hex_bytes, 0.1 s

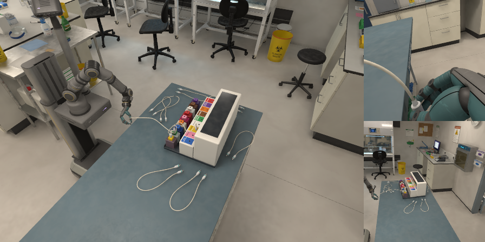R -381 1125 1065, 55 59 -59, -79 15 -59, 8, tips 13 28 104, 19 49 105, 5 49 105. Base. Camera 1977, -1 72 69, 100 1 0

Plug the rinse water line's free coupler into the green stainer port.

8D47877AB8DE86686AFFF800800800800800800800800800800800800
